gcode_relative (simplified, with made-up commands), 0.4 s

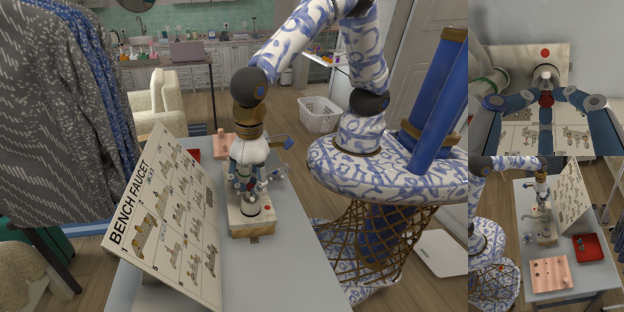R 441 282 146, -1 0 -100, 39 92 -1, 17, tips 0 -16 146, 15 9 146, -14 8 146. Base. Camera 446 729 536, 6 -83 -56, -100 -4 -4

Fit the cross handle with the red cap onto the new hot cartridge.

G91 G1 X0.0 Y-0.2 Z0.7 A0.0 B0.0 C0.0 S23.5
M100 (thumb) 0.0 -10.5 2.8
M100 (index) 10.8 6.3 4.0
M100 (middle) -9.2 5.2 3.3
